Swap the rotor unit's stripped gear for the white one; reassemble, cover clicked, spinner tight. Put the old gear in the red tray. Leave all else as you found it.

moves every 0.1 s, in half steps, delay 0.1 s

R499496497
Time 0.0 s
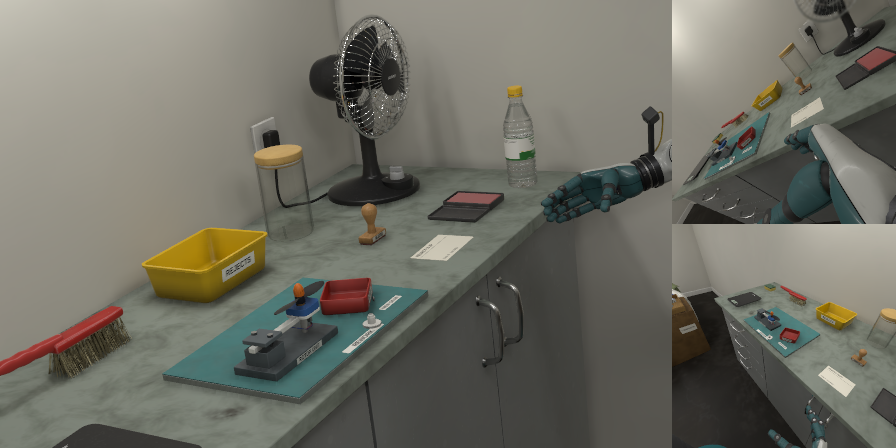C518 R584664719435523427427508568096t515488623i521606624m504606625r487607622l472604602e704676705

R499492497
R499482497e502486501
R501470496e501474496
R501458496502500501500e498464492
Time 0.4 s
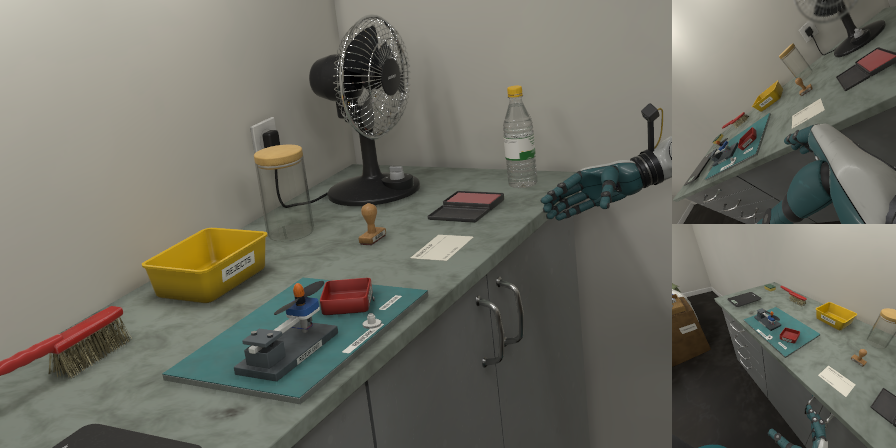C518 R584661719435523427427508568096t515488623i521606624m504606625r487607622l472604602e704675705

R501452496e497460493
R499444497e498456499
R498448499e498456499
R498454499e499458497
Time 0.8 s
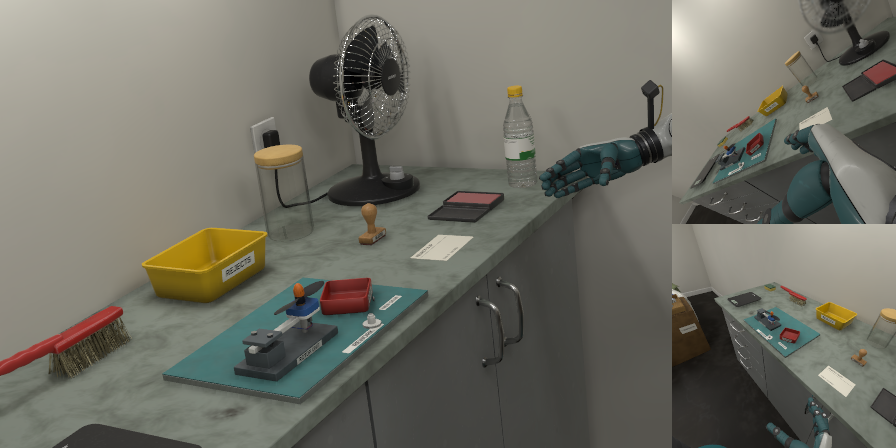C518 R584650719435523427427508568096t515488623i521606624m504606625r487607622l472604602e703667704

R499454497e499458497
R499458497e501460496
R499462497e499462494
R499460497e499460497
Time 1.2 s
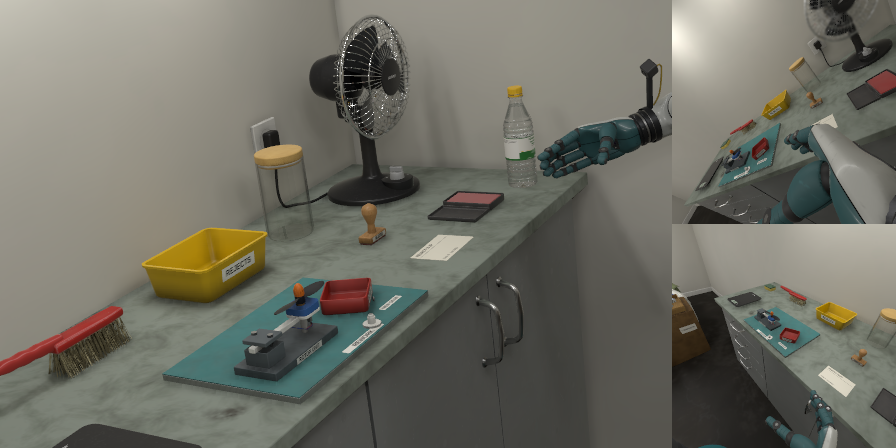C518 R584641719435523427427508568096t515488623i521606624m504606625r487607622l472604602e702658703

R499462497e499460497
R499458497e499458497
R498458496e499458497
R498460496e499458497
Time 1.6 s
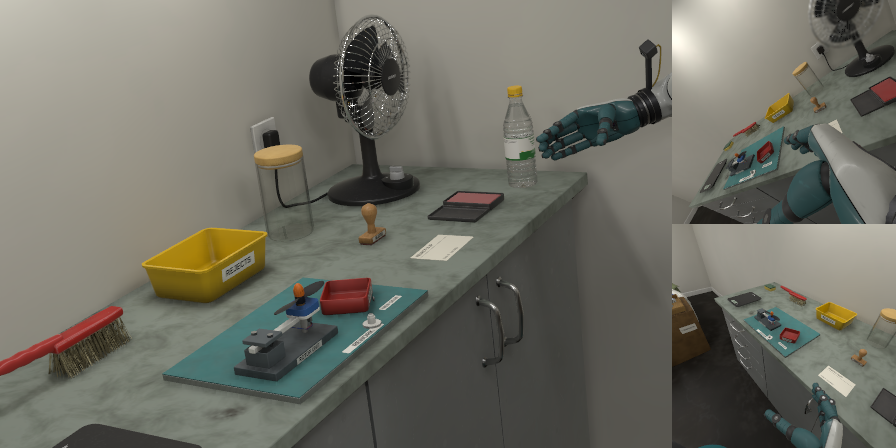C518 R584633719435523427427508568096t515488623i521606624m504606625r487607622l472604602e701650702

R499458497e500456500
R498458499e502456501
R498462499e503458499
R499470497e503462495
